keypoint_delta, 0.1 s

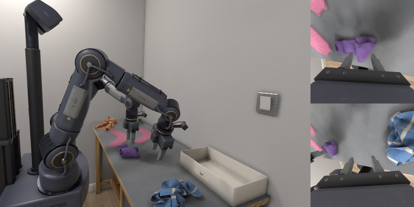R 21 320 734, -18 91 37, 40 42 -82, 53. L -132 368 1011, -4 100 8, 51 9 -86, 55. Base. Camera 1231, 1 14 99, 100 -4 0

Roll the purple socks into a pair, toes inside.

R500500500500500499500501499 L508502485489503517490491516
